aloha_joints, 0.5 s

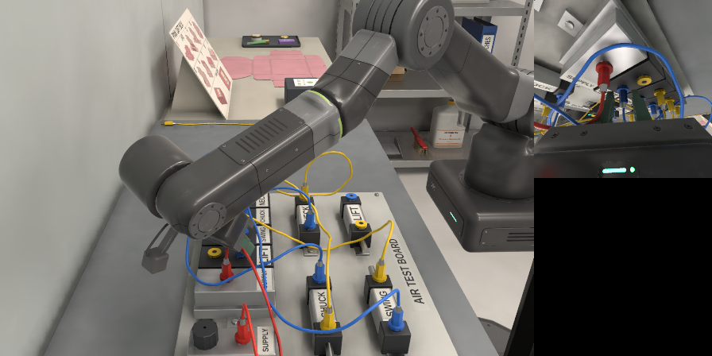R joints -36 71 35 -11 109 162, 602 273 81, -36 -48 -79, 81 -59 -1, 27. Torso joints 454. Base. Camera 571 898 524, -2 -88 -47, -100 2 0
[-0.636, 1.245, 0.616, -0.184, 1.904, 2.833, 0.25, 0.454, 0.000, 0.000, 0.000]

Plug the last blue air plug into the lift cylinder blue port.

[-0.663, 1.171, 0.563, -0.224, 1.911, 2.650, 0.25, 0.454, 0.000, 0.000, 0.000]
